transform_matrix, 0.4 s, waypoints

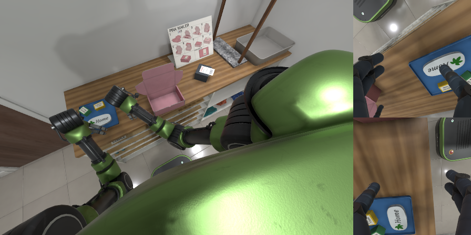R 546 45 946, 0 0 -100, -100 8 0, 111, tips 0 -65 146, 12 64 147, -12 63 147. L 500 259 971, 9 -14 -99, 65 76 -5, 94, tips 0 56 146, 12 -55 147, -12 -55 147. Base. Camera 87 -29 1593, 38 -21 -90, -48 -87 0
right matrix: -0.081 -0.997 -0.004 0.546 -0.997 0.081 0.001 0.045 -0.001 0.004 -1.000 0.946; gripper: 0.111; thumb: 0.000 -0.065 0.146; index: 0.012 0.064 0.147; middle: -0.012 0.063 0.147
left matrix: -0.758 0.646 0.087 0.500 0.633 0.762 -0.137 0.259 -0.155 -0.049 -0.987 0.971; gripper: 0.094; thumb: 0.000 0.056 0.146; index: 0.012 -0.055 0.147; middle: -0.012 -0.055 0.147
base: 0.000 0.000 0.000

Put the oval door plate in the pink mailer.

right matrix: -0.083 -0.997 -0.005 0.546 -0.997 0.083 0.003 0.045 -0.003 0.005 -1.000 0.946; gripper: 0.112; middle: -0.012 0.064 0.147
left matrix: -0.762 0.641 0.094 0.500 0.628 0.767 -0.135 0.259 -0.158 -0.044 -0.986 0.971
base: 0.049 0.111 0.002
